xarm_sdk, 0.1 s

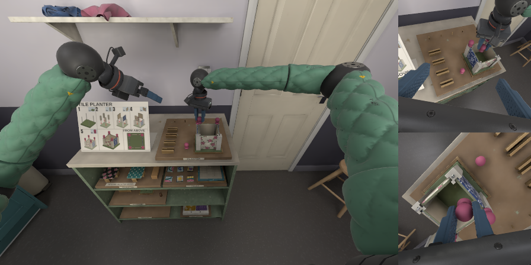R 782 -146 220, 0 0 -100, 62 78 0, 26. L 676 77 411, 53 -53 -66, -69 -72 2, 110. Base. Camera 149 -17 623, 78 -15 -61, -19 -98 0
right.set_servo_cartesian([782.3, -145.7, 220.3, -179.9, 0.1, 141.6])
right.set_gripper_position(201)
left.set_servo_cartesian([675.8, 77.0, 411.1, 178.2, -48.5, -42.5])
left.set_gripper_position(850)
base.move(0.0, 0.0, 0.0)

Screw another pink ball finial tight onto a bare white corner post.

right.set_servo_cartesian([755.4, -136.0, 203.5, -179.9, 0.1, 156.9])
right.set_gripper_position(0)
left.set_servo_cartesian([676.4, 76.9, 410.8, 178.2, -48.4, -42.5])
